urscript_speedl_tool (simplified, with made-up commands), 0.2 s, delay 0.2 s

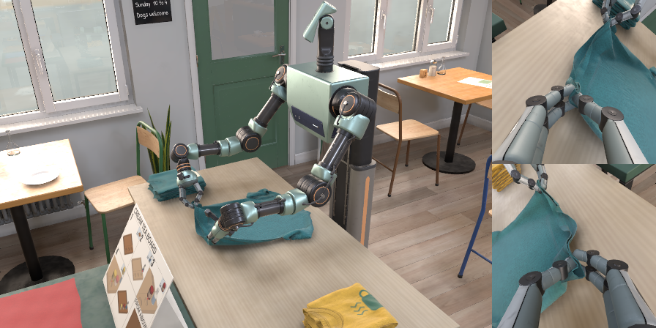R -248 959 1621, 27 72 -64, -94 33 -3, 0, tips 0 -5 142, 12 7 144, -12 5 144. L -146 959 1400, -32 73 61, 63 -32 71, 0, tips 0 4 146, 12 -6 148, -12 -3 146. Base. Camera 1035, -2 43 90, 100 4 0

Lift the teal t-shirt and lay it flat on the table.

right: speedl(in_tool([0.026, -0.034, 0.033, 0.03, 0.04, 0.66]), a=5)
right: rq_move(255)
right: set_thumb([0.000, 0.000, 0.000])
right: set_index([0.000, 0.000, 0.000])
right: set_middle([0.000, 0.000, 0.000])
left: speedl(in_tool([0.022, 0.034, 0.033, -0.06, 0.04, -0.67]), a=5)
left: rq_move(255)
left: set_thumb([0.000, 0.000, 0.000])
left: set_index([0.000, 0.000, 0.000])
left: set_middle([0.000, 0.000, 0.000])
set_base([0.000, 0.000, 0.00])
